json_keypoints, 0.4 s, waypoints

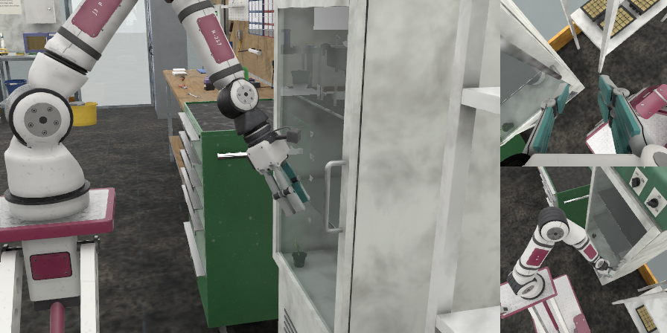R 86 -512 433, -25 -46 -85, -77 62 -12, 45. Camera -878 -195 814, 93 -21 -29, -22 -98 -1
{"arm": {"points": [115.4, -456.2, 535.2, 111.1, -531.9, 436.7, 60.9, -491.3, 429.1]}}

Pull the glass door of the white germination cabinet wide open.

{"arm": {"points": [165.4, -443.7, 523.9, 143.2, -547.4, 460.9, 93.4, -519.7, 458.7]}}
